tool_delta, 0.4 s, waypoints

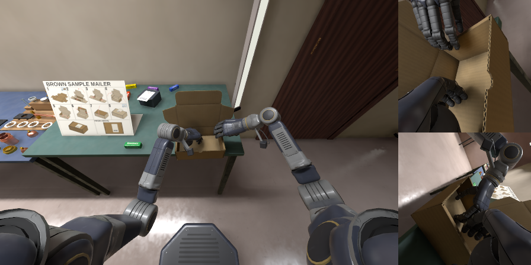R 125 525 441, -22 88 42, -97 -15 -20, 57, tips 15 10 124, 21 83 125, 4 83 125, -13 83 121, -27 86 109. L -34 584 422, -8 99 13, -78 2 -63, 63, tips 13 -6 124, 22 -83 125, 4 -85 125, -13 -86 122, -28 -88 109. Base. Head 0 49. Camera 1382, 0 75 66, 100 0 0

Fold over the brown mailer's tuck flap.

R500493479485526513501t500500500i500500500m500500500r500500500l500500500 L501503514500501500499t502497501i500499500m500500500r500500500l500500500 B500500500 E499500
